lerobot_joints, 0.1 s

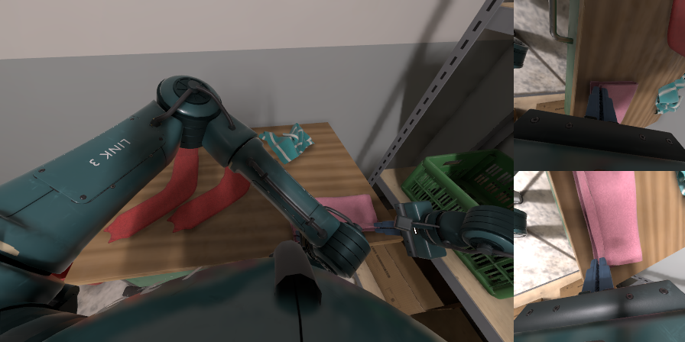R joints 87 82 -117 128 -122 38 -50, 385 -272 826, 41 30 -86, 85 23 48, 3. L joints 91 -11 -116 108 63 -87 50, 331 -67 829, 47 13 -87, 84 22 49, 3. Torso joints 366. Base. Camera 108 12 1293, 67 10 -73, 15 -99 0
{"right_j1.pos": 86.8, "right_j2.pos": 82.0, "right_j3.pos": -116.9, "right_j4.pos": 128.1, "right_j5.pos": -121.5, "right_j6.pos": 38.0, "right_j7.pos": -50.0, "right_grip.pos": 3, "left_j1.pos": 91.2, "left_j2.pos": -11.1, "left_j3.pos": -115.6, "left_j4.pos": 107.6, "left_j5.pos": 62.5, "left_j6.pos": -86.8, "left_j7.pos": 49.6, "left_grip.pos": 3, "t1.pos": 366.3, "forward.pos": 0.0, "left.pos": 0.0, "turn_left.pos": 0.0}

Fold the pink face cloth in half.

{"right_j1.pos": 86.1, "right_j2.pos": 82.0, "right_j3.pos": -117.1, "right_j4.pos": 127.8, "right_j5.pos": -122.4, "right_j6.pos": 37.3, "right_j7.pos": -49.8, "right_grip.pos": 0, "left_j1.pos": 90.7, "left_j2.pos": -11.3, "left_j3.pos": -116.2, "left_j4.pos": 107.2, "left_j5.pos": 62.0, "left_j6.pos": -86.6, "left_j7.pos": 49.8, "left_grip.pos": 0, "t1.pos": 366.3, "forward.pos": 0.0, "left.pos": 0.0, "turn_left.pos": 0.0}
